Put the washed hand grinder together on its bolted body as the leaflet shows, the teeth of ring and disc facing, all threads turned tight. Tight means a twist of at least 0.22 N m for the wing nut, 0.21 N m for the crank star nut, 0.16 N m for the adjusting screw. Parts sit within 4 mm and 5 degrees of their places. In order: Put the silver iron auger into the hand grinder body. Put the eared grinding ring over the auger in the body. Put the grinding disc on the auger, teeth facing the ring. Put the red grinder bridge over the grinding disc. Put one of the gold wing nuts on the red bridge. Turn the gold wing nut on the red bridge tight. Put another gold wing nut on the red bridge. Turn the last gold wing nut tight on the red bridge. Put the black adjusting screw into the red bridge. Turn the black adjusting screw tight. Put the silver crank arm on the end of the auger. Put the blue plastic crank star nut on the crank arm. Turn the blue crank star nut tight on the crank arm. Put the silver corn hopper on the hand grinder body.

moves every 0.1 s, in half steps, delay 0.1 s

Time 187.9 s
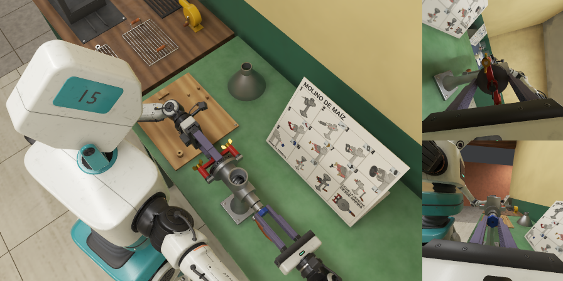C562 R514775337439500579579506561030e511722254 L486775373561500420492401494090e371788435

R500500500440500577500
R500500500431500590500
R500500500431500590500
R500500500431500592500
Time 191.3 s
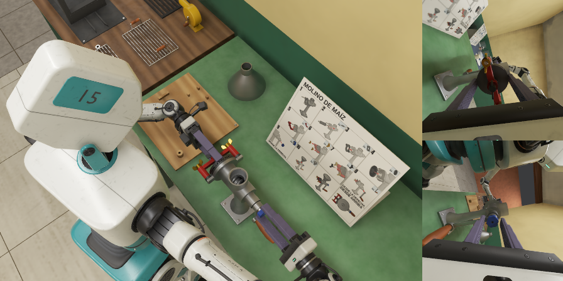C562 R513775337439500580518403514045e516713262 L486775373561500420492401494090e371788435

R500500500569500408500e491510487
R500500500571500408500
R500500500571500408500
R500500500569500408500
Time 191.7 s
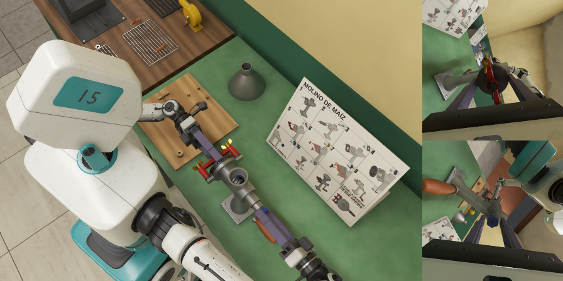C562 R513775337439500580452420464045e515716260 L486775373561500420492401494090e371788435

R500500502569500408500
R500500500569500408500
R500500500569500410500
R500500500569500410500
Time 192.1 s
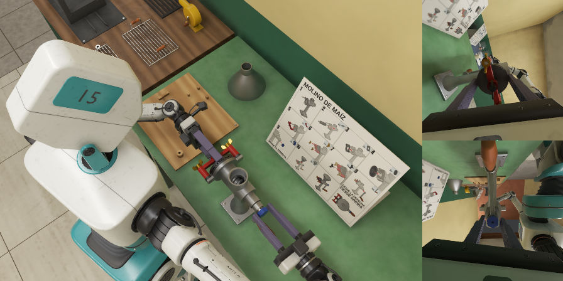C562 R513775337440500580420494440045e514717259 L486775373561500420492401494090e371788435

R500500500569500408500
R500500500571500408500
R500500500571500408500
R500500500569500408500
